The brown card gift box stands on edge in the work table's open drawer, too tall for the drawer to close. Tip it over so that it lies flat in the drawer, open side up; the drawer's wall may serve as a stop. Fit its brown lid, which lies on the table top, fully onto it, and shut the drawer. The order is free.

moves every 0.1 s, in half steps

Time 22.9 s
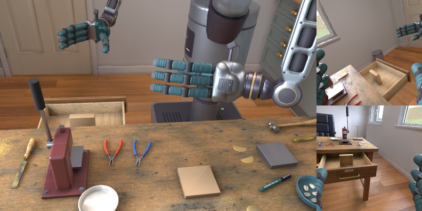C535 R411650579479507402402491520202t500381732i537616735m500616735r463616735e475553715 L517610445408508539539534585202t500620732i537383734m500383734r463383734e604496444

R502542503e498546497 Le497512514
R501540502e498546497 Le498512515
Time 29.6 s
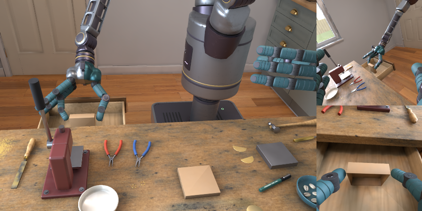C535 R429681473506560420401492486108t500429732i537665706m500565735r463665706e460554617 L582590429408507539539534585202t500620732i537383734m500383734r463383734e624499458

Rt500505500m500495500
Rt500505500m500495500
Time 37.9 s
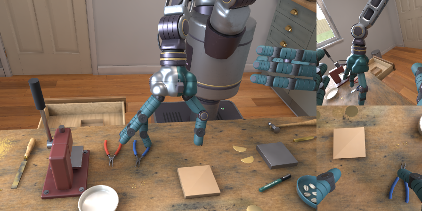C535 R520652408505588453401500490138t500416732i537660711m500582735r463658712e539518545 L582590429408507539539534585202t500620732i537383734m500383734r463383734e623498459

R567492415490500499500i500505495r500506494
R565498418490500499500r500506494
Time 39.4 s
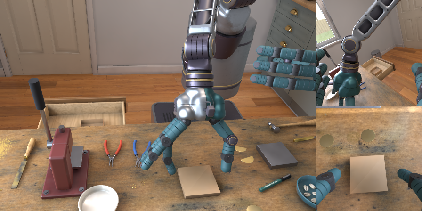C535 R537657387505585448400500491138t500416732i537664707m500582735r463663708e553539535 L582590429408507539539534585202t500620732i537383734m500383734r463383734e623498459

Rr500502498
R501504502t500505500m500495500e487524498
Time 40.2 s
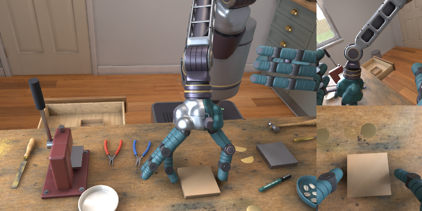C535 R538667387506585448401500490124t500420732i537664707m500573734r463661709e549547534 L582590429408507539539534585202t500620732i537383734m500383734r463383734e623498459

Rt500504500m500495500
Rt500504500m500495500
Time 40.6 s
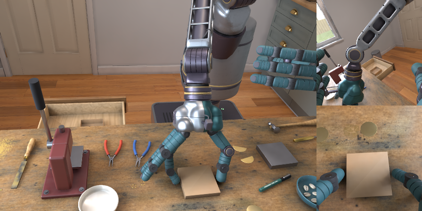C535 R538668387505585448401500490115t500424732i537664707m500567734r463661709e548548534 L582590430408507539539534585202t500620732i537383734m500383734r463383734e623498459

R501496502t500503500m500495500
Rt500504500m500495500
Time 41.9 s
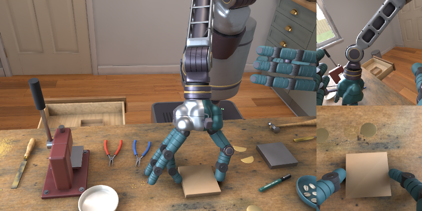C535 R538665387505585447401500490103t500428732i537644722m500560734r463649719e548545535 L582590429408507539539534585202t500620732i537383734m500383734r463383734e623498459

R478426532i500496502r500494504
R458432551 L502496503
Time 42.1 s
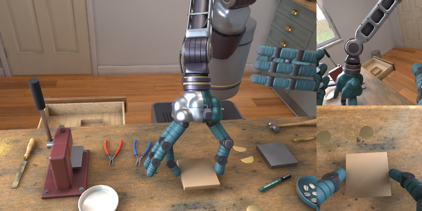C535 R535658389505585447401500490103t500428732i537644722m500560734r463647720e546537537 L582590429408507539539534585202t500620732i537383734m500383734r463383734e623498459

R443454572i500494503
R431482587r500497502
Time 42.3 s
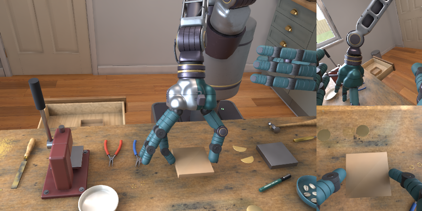C535 R532654394505584447401499490103t500428732i537641724m500560734r463644722e542527541 L583590430408507539539534585202t500620732i537383734m500383734r463383734e623498459

R425496592
R425502592
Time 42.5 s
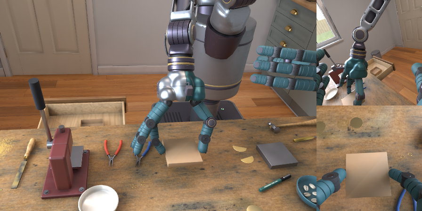C535 R522653405505584446401499490103t500428732i537638725m500560734r463642724e534520546 L583590429408507539539534585202t500620732i537383734m500383734r463383734e623499459

R427504591
R427504591
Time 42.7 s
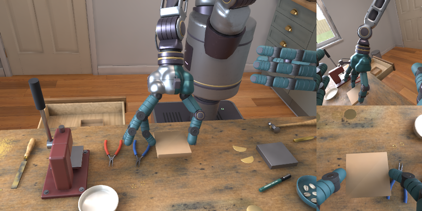C535 R515653414505584446401499490103t500428732i537638725m500560734r463642724e527515552 L583590429408507539539534585202t500620732i537383734m500383734r463383734e623499459

R424502591
R423502589
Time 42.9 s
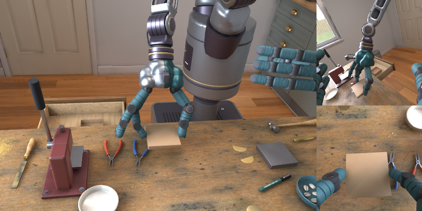C535 R507653423505584446401499490103t500428732i537638725m500560734r463642724e520511558 L582590429408507539539534585202t500620732i537383734m500383734r463383734e623499459

R420502588
R419504587
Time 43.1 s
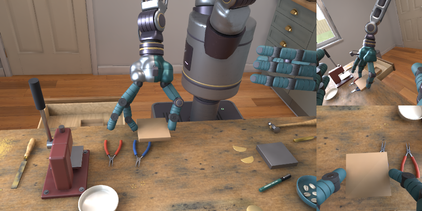C535 R499654432505584447401499490103t500428732i537638725m500560734r463642724e512509564 L582590429408507539539534585202t500620732i537383734m500383734r463383734e623499459

R418504585
R416502581
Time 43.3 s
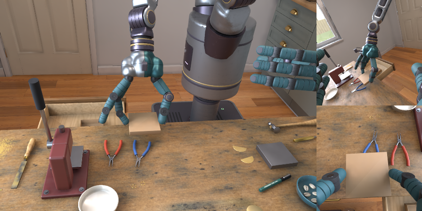C535 R491655441505585447401499490103t500428732i537638725m500560734r463642724e505508571 L582590429408507539539534585202t500620732i537383734m500383734r463383734e623499459

R415502580
R414500578
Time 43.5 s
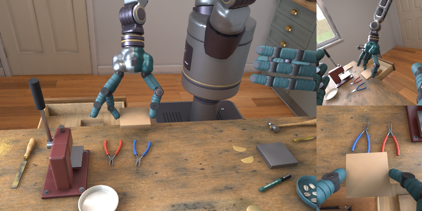C535 R482655449505585447401499490103t500428732i537638725m500560734r463642724e498507578 L582590429408507539539534585202t500620732i537383734m500383734r463383734e623499459

R413502576
R412500575
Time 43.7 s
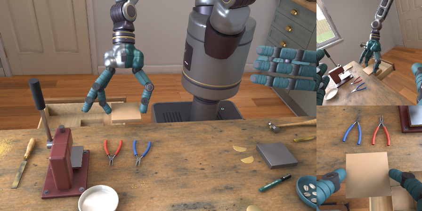C535 R473655457505585447401499490103t500428732i537638725m500560734r463642724e492508585 L582590429408507539539534585202t500620732i537383734m500383734r463383734e623499459

R412502575
R411502573
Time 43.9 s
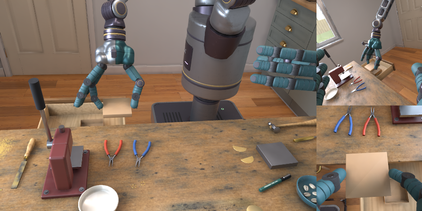C535 R464656464505585447401500489103t500428732i537638725m500560734r463642724e486509592 L582590429408507539539534585202t500620732i537383734m500383734r463383734e623499459

R410504571e449526559
R415512568e452532555
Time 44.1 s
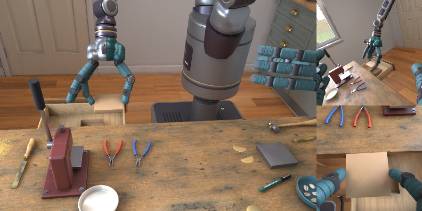C535 R454656472505585447401500489103t500428732i537638725m500560734r463642724e481511598 L582590429408507539539534585202t500620732i537383734m500383734r463383734e623499459

R423526566
R432542558
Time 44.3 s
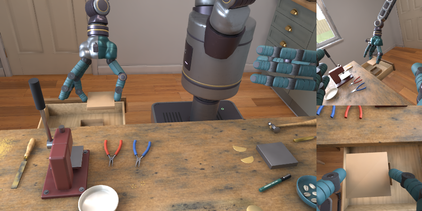C535 R446659478506585448401500489103t500428732i537638725m500560734r463642724e476514604 L582590430408507539539534585202t500620732i537383734m500383734r463383734e623499459

R441556550
R457566540
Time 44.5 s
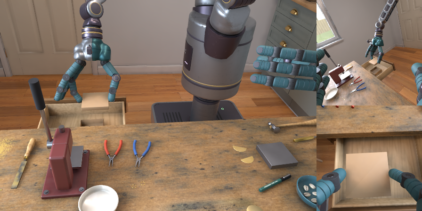C535 R440665484506585448401501489103t500428732i537638725m500560734r463642724e472520608 L582590430408507539539534585202t500620732i537383734m500383734r463383734e623499459

R468570531
R479566522
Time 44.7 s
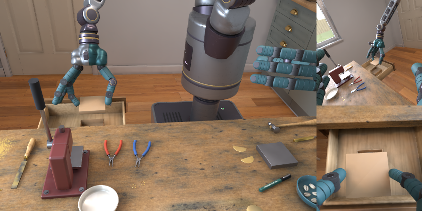C535 R436673487507585448401501489103t500428732i537638725m500560734r463642724e469526610 L582590429408507539539534585202t500620732i537383734m500383734r463383734e623499458

R486552516
R492530510
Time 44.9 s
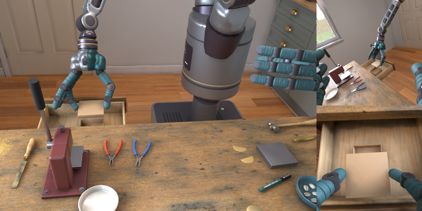C535 R434679489507585448401501489103t500428732i537638725m500560734r463642724e467532610 L582590429408507539539534585202t500620732i537383734m500383734r463383734e623499459

R499510505
hold
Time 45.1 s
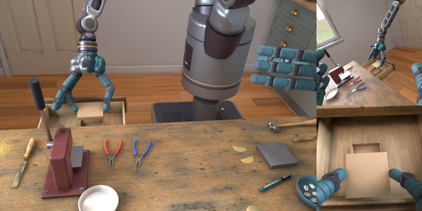C535 R433681489506585447401500489103t500428732i537638725m500560734r463642724e466533611 L582590429408507539539534585202t500620732i537383734m500383734r463383734e623499459

hold
hold
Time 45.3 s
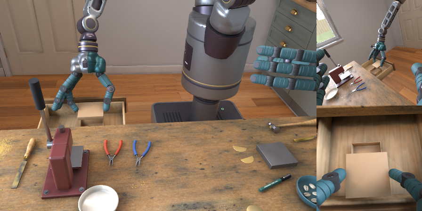C535 R434681489506585447401500490103t500428732i537638725m500560734r463642724e466533610 L582590429408507539539534585202t500620732i537383734m500383734r463383734e623499458

R503498489
R506500475
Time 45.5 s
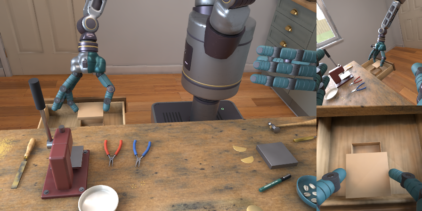C535 R434681489506585447401500490103t500428732i537638725m500560734r463642724e467533610 L582590430408507539539534585202t500620732i537383734m500383734r463383734e623499459

R512506458
R512510451
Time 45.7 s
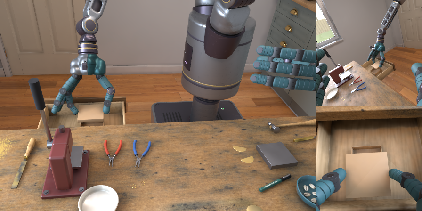C535 R435682484506585448401501489103t500428732i537638725m500560734r463642724e468535606 L582590429408507539539534585202t500620732i537383734m500383734r463383734e624499459

R509510450
R507510458
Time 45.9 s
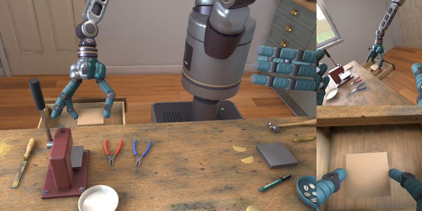C535 R436684479506585448401501489103t500428732i537638725m500560734r463642724e469537601 L582590429408507539539534585202t500620732i537383734m500383734r463383734e623499459

R506512475
R505516492
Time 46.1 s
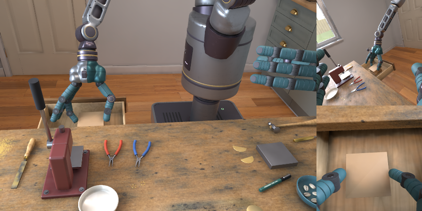C535 R436685475506585448401501489103t500428732i537638725m500560734r463642724e470540598 L582590429408507539539534585202t500620732i537383734m500383734r463383734e623499459

R501516502
R500516504
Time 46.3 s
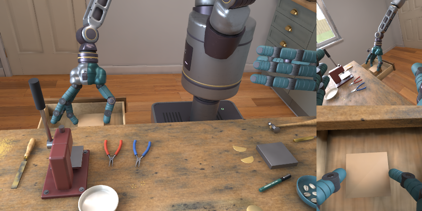C535 R436687475506585448401500489103t500428732i537638725m500560734r463642724e470541598 L582590429408507539539534585202t500620732i537383734m500383734r463383734e623499459

R501514502
R501512502
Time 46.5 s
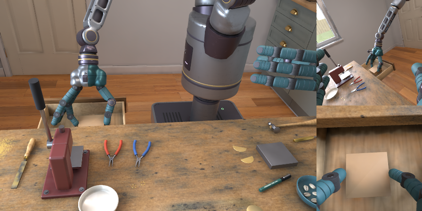C535 R436690475506585448401500489103t500428732i537638725m500560734r463642724e469543597 L583590429408507539539534585202t500620732i537383734m500383734r463383734e624499459

R501510502
R501510502
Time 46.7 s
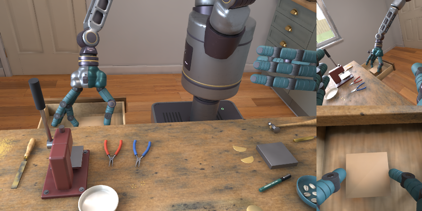C535 R436691475506585448401500489103t500428732i537638725m500560734r463642724e469544597 L582590429408507539539534585202t500620732i537383734m500383734r463383734e623499459

R501510502
R503510501
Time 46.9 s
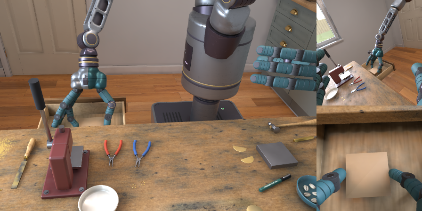C535 R436693475506585448401500489103t500428732i537638725m500560734r463642724e469545597 L582590429408507539539534585202t500620732i537383734m500383734r463383734e623499459

hold
R501498502
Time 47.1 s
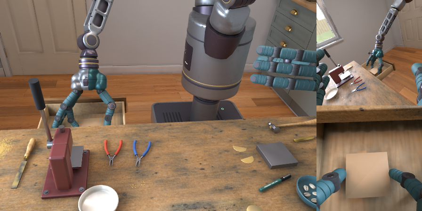C535 R436694475506585448401500490103t500429732i537638725m500560734r463642724e469546597 L582590429408507539539534585202t500620732i537383734m500383734r463383734e623499459

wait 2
R501496502t500503500m500496500r500499500
Rt500501500m500499500r500499500
R501494502t500499500m500501500r500501500
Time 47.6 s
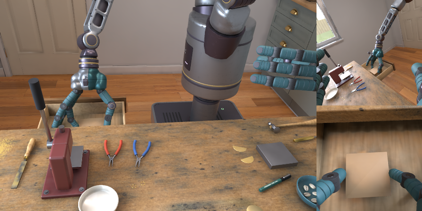C535 R436693475506585448401500490104t500428732i537638725m500561734r463640724e469546597 L582590429408507539539534585202t500620732i537383734m500383734r463383734e623499459

R501492502t500498500m500501500
R501488502t500498500m500502500
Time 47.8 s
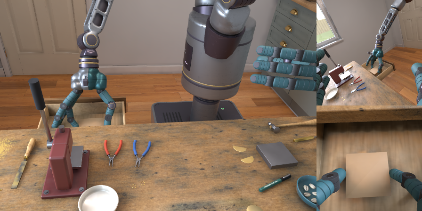C535 R436693475506585448401500490106t500427732i537638725m500562734r463643724e469545597 L582590429408507539539534585202t500620732i537383734m500383734r463383734e623499459

R501482502t500497500m500503500
R500470504t500494500i500505497m500507500r500503497
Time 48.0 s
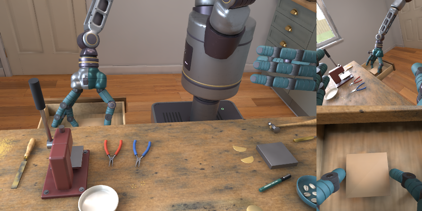C535 R436692475505585448401500490108t500426732i537638725m500563734r463642724e469544597 L582590429408507539539534585202t500620732i537383734m500383734r463383734e623499459

R502454511500502500500t500489500i500515491m500515500r500511492
R500434523497504499500t500492500i500517489r500514489
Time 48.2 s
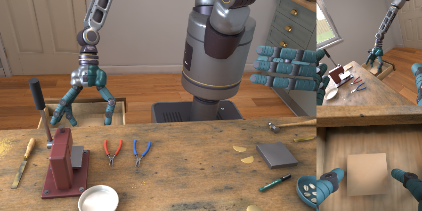C535 R436688476505585447400500490120t500421732i537644721m500570735r463646721e469541598 L582590429408507539539534585202t500620732i537383734m500383734r463383734e623499459

R498420539496506500500t500497500i500516488r500515488
R494424562495508499500t500501500i500511491r500511491
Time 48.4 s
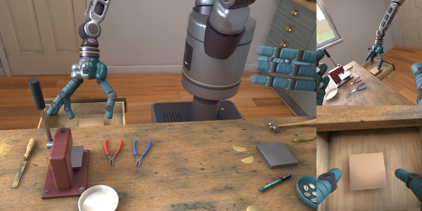C535 R435680479503584446400499493130t500418732i537655714m500577734r463656713e469533603 L582590429408507539539534585202t500620732i537383734m500383734r463383734e623499458

R494436583493510497500i500508493r500508494
R491460601492512498500
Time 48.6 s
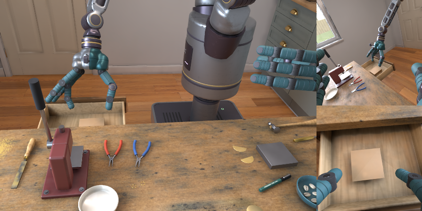C535 R435673487500583444400498497130t500419732i537661709m500577734r463662708e469525612 L583590429408507539539534585202t500620732i537383734m500383734r463383734e623499458

R491478608489512497500
R491494613491512496500i500501499r500500499
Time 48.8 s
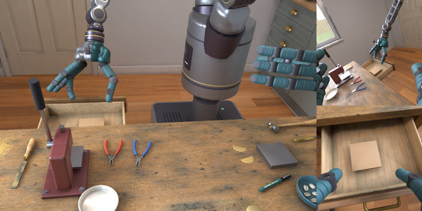C535 R434671498497581441400498502130t500419732i537663707m500577734r463664707e467521623 L583590429408507539539534585202t500620732i537383734m500383734r463383734e624499458

R491500616491512496500
R491504613489512497500r500501499
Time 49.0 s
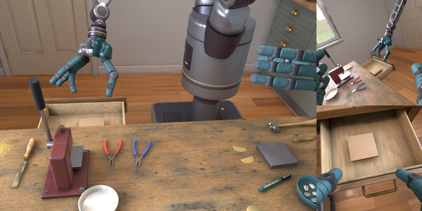C535 R433671509494579439400498507130t500419732i537664707m500577734r463663707e465521636 L582590429408507539539534585202t500620732i537383734m500383734r463383734e624499458

R491514608489512497500
R492538594491512496500
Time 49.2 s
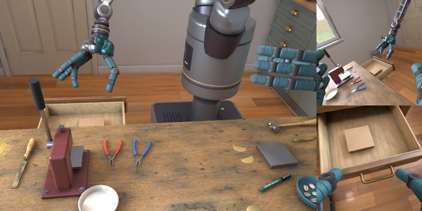C535 R432672521490576436401498512130t500419732i537664707m500577734r463665706e463523649 L583590430408507539539534585202t500620732i537383734m500383734r463383734e624499458

R494562574493510497500
R498580543495506496500
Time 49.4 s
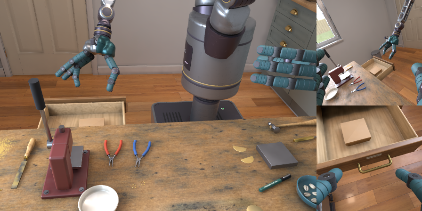C535 R431676527489575435401499516130t500419732i537664707m500577734r463664706e461529658 L583590430408507539539534585202t500620732i537383734m500383734r463383734e624499458

R501582518496502498500
R501566502
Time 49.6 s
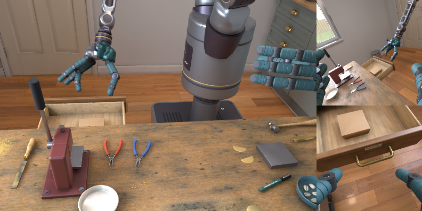C535 R431687530489574434401500517130t500419732i537664707m500577734r463664706e458539661 L582590429408507539539534585202t500620732i537383734m500383734r463383734e624499458

R502544499 L504496502
R502518499
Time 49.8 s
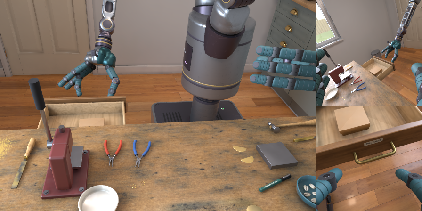C535 R431692530489574433401500517130t500419732i537664707m500577734r463664706e457545662 L582590429408507539539534585202t500620732i537383734m500383734r463383734e623499458

R503504501 L504496502
hold
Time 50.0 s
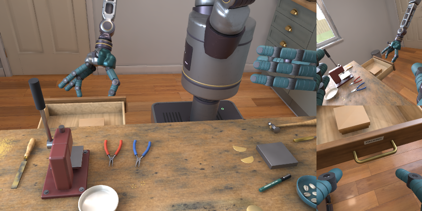C535 R431693530489574434401500517130t500419732i537664707m500577734r463664706e457546661 L583590429408507539539534585202t500620732i537383734m500383734r463383734e624499458

hold
hold
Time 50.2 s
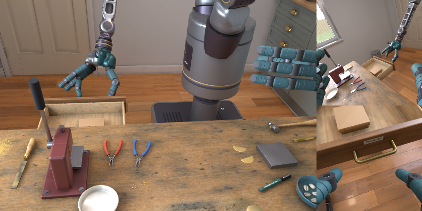C535 R431693530489574434402500517130t500419732i537664707m500577734r463664706e457545661 L583590429408507539539534585202t500620732i537383734m500383734r463383734e624499458

hold
R504496491
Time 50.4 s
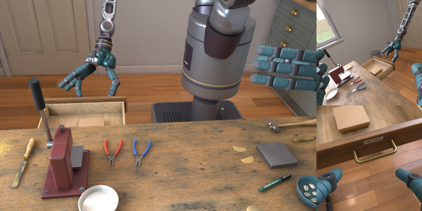C535 R431693530489574434402500517130t500419732i537664707m500577734r463664706e457545661 L582590429408507539539534585202t500620732i537383734m500383734r463383734e624499458

R505496478
R506496468
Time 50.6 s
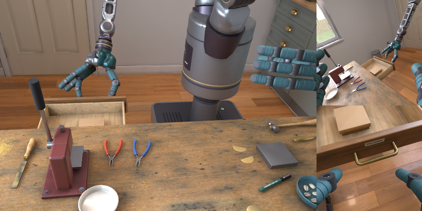C535 R431693528489574434401500517130t500419732i537664707m500577734r463664706e457545659 L583590429408507539539534585202t500620732i537383734m500383734r463383734e624499458

R506496464
R506496456
